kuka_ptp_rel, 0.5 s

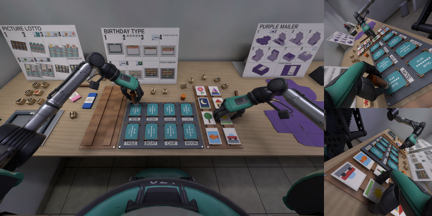R joints 15 64 -16 99 101 -79 -80, 398 -315 20, 0 1 -100, -1 100 1, 65, tips 15 6 124, 24 87 126, 6 87 125, -10 40 66, -21 39 60. L joints 45 40 -36 95 84 -84 -56, 479 141 72, 0 0 -100, 0 100 0, 18, tips 16 -31 124, 24 -66 125, 6 -63 125, -10 -43 55, -22 -42 50. Torso joints 252. Base. Head 0 48. Camera 127 0 493, 57 0 -82, 0 -100 0

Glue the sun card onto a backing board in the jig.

R: PTP_REL {A1 -1.45, A2 0.94, A3 1.10, A4 0.92, A5 0.64, A6 1.05, A7 0.06}
R: GRIP(65.6)
L: PTP_REL {A1 -0.05, A2 0.06, A3 0.04, A4 0.07, A5 0.03, A6 0.02, A7 0.00}
L: GRIP(3.8)
L: SET_thumb({thumb_x -1.2, thumb_y -0.5, thumb_z -0.7})
